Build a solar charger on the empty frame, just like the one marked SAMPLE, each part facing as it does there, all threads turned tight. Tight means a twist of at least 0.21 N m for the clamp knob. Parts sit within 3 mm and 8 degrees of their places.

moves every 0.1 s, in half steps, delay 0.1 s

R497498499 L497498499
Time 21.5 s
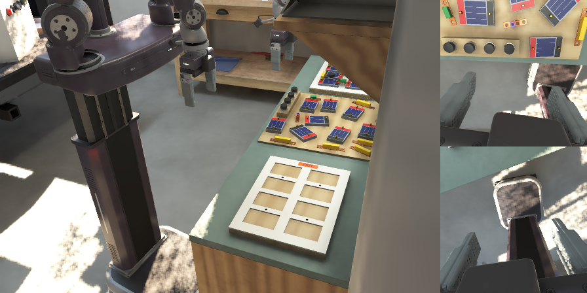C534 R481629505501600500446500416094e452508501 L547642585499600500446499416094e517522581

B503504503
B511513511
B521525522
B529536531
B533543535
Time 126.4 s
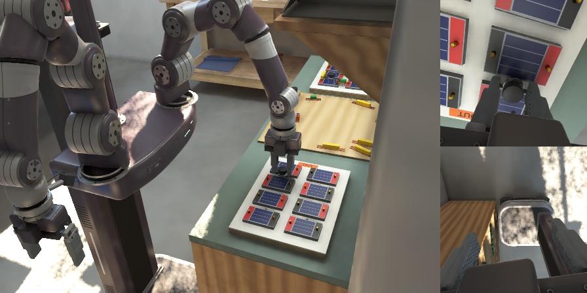C534 R406659392500600500403500524094e416545431 L535686487500600500403500524034e504569507

L501500502500384500500
L500500500500384500500
L498498501500386500500
L499498503500386500500
L499498503498386501500
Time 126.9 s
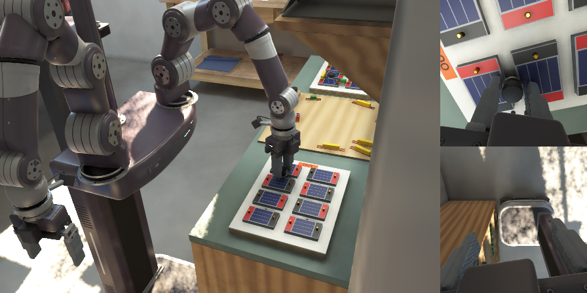C534 R407659392500600500403500524094e416545431 L535686487500600501430500429034e504569507

L499500503498384501500
L500498500500384500500
L500498500500384500500
L500498500500386500500
L499500503497386499500
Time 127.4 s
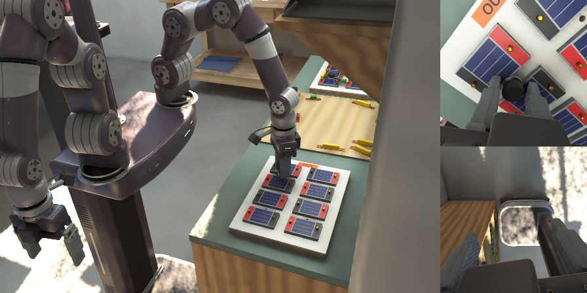C534 R406659392500600500403500524094e416545431 L535686487500600501527501404034e504569507

L499500503499386498500
L499498503500384500500
L498498501498384501500
L501498502498384501500
L499500503500386500500
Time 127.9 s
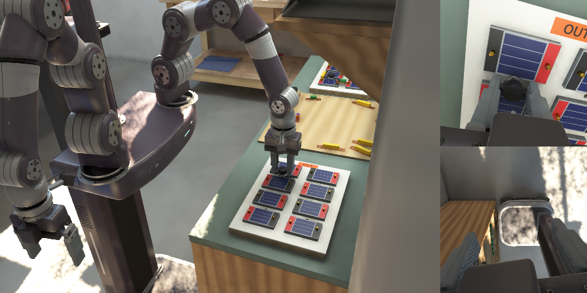C534 R406659392500600500403500524094e416545431 L535686487500600500597500474034e504569507

L498500501500386500500
L498498501500388500500
L501498502500406500500
L501498502500434500478
L498500501499486498500
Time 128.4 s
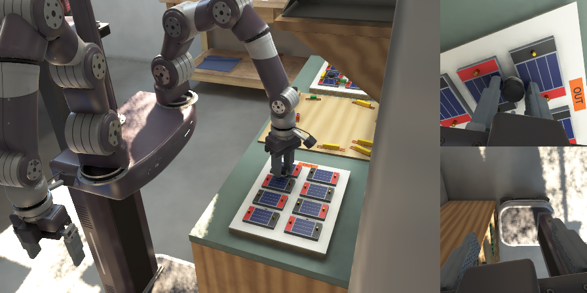C534 R406659392500600500403500524094e416545431 L535686488499600500578500562033e504569508

L498498501499536498500
L498498501500580500500
L498498501502604499500
L498498501500614500500
L498498501500616500500
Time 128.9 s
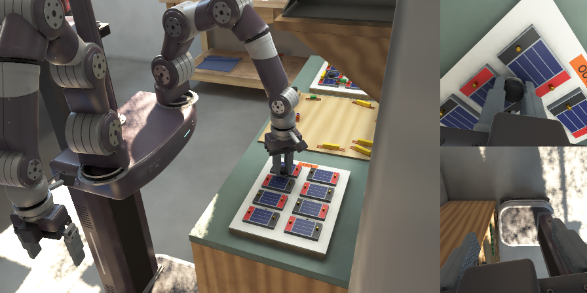C534 R407659392500600500403500524094e416545431 L535686488500600500599500514024e504569508

L498498501500616500500
L498498501500614500500
L498498501500614500500
L498498501499616498500
L498498501499616498500
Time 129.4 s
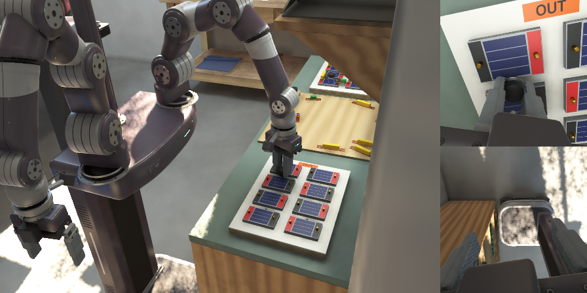C534 R407659392500600500403500524094e416545431 L535686488499600500562501422024e504569507

L500500500500614500500
L500500500500614500500
L500500500499616498500
L500500500499616498500
L500500500500616500500
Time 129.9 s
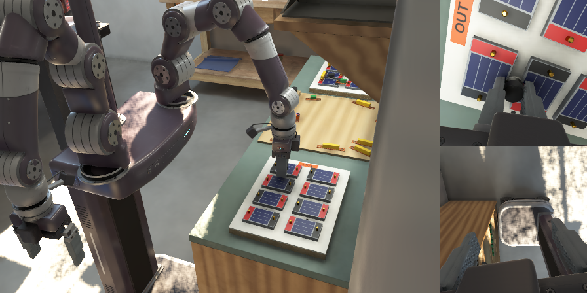C534 R406659392500600500403500524094e416545431 L535686488499600500474500403024e504569507

L500500500500614500500
L500500500499614498500
L500500500499616498500
L500500500500616500500
L500500500500614500500
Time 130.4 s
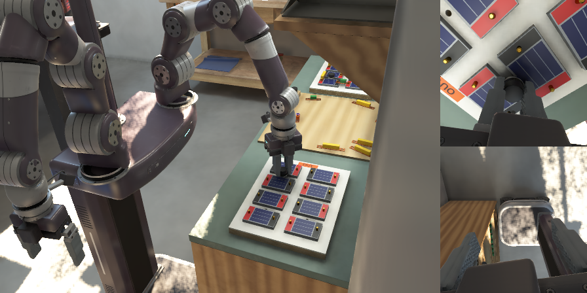C534 R406659392500600500403500524094e416545431 L535686488500600500401500484024e504569507

L498500501499614498500
L498500501499616498500
L498500501500616500500
L498500501500616500500
L498500501500614500500
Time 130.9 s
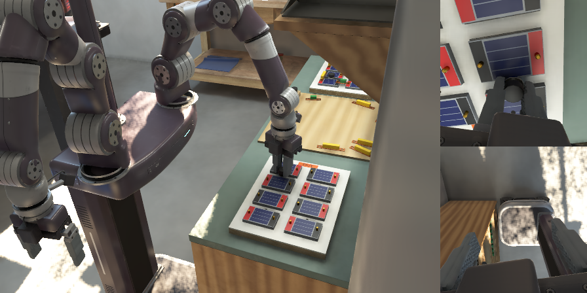C534 R407659392500600500403500524094e416545431 L535686488499600500436499577024e504569507

L498500501500614500500
L498500501500612500500
L498500501500596500500
L498500501500572500500
L498500501500540500500
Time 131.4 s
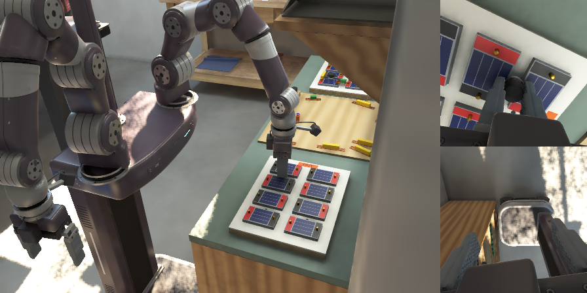C534 R407659392500600500403500524094e416545431 L535686488499600500525500597024e505569507

hold
hold
hold
L498500501500474500510
L498500501500446500500
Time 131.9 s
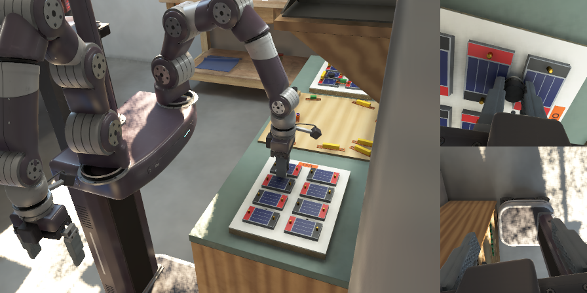C534 R407659392500600500403500524094e416545431 L535686488499600500534500594027e505569507

L500498500499416498500
L501498502499396498500
L499498503500386500500
L499498503498384501500
L500498500498384501500
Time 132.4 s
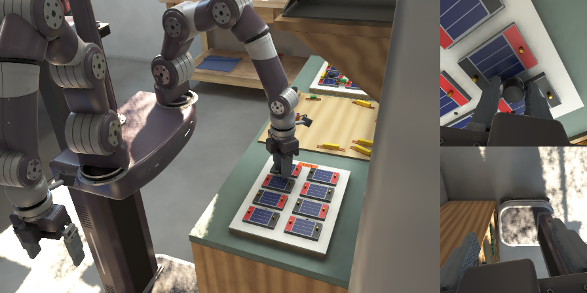C534 R406659392500600500403500524094e416545431 L535686487500600500453500588034e504569507

L499498503500384500500
L499500503500386500500
L498500501500386500500
L498498501500384500500
L501498502498384501500
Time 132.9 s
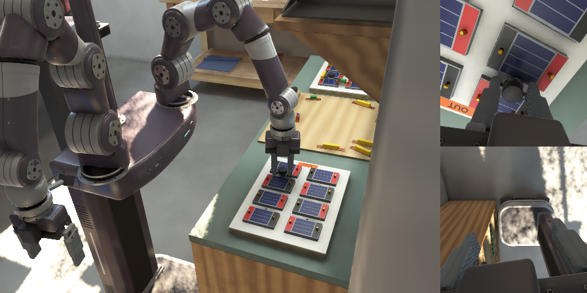C534 R406659392500600500403500524094e416545431 L535686487500600500400500504034e504569507

L501498502498384501500
L499500503498386501500
L498498501500386500500
L498498501500386500500
L500498500500384500500
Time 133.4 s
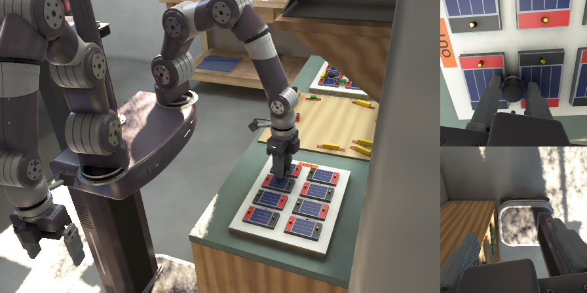C534 R406659392500600500403500524094e416545431 L535686487500600500446500416034e504569507

L501500502498384501500
L499500503498386501500
L499498503498386501500
L498498501500384500500
L500498500500384500500
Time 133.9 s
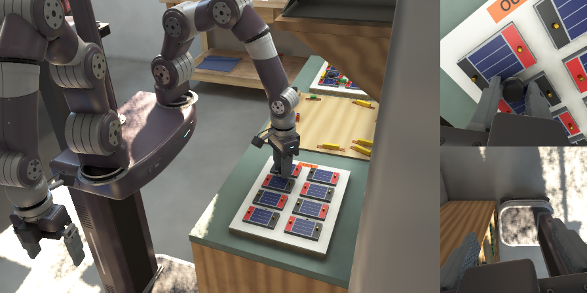C534 R406659392500600500403500524094e416545431 L535686488500600500545500411034e504569507

L500500500500384500500
L499498503499386498500
L499498503499386498500
L499498503498384501500
L499500503498384501500
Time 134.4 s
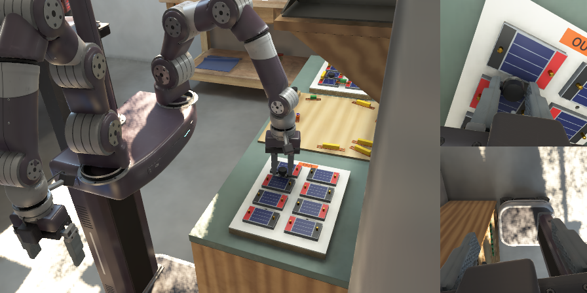C534 R406659392500600500403500524094e416545431 L535686487500600500600500494034e504569507

L501500502500388500500
L500498500500406500500
L498498501500434500478
L498498501500486500500
L498500501500538500500
